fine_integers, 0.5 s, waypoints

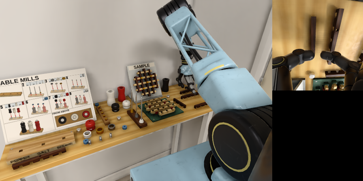R 757 -399 50, -9 -1 -100, -99 -9 9, 13, tips 0 -19 158, 30 125 157, 0 17 161, -30 122 160. Base. Camera -73 313 547, 83 -34 -44, -38 -93 -1
75742,-39939,4982,22711,-20665,-935,1256,0,-1929,15794,3034,12464,15699,0,1657,16052,-3034,12153,15983,0,0,0

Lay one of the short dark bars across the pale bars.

76785,-41102,3743,22746,-20708,-767,1249,0,-1953,15833,3034,12445,15717,0,1684,16041,-3034,12462,15676,-88,-1,2
